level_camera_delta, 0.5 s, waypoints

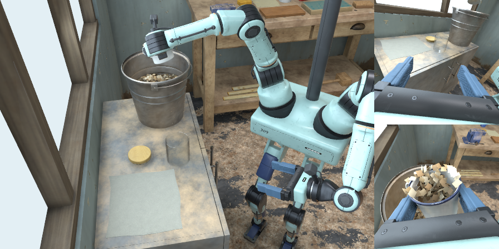R -120 597 1160, -6 52 85, 95 -24 21, 81. L 225 787 683, -81 21 55, 56 0 83, 94. Camera 1748, -2 64 77, 100 3 0

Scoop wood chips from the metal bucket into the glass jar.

R503499502498517528490 L500500501
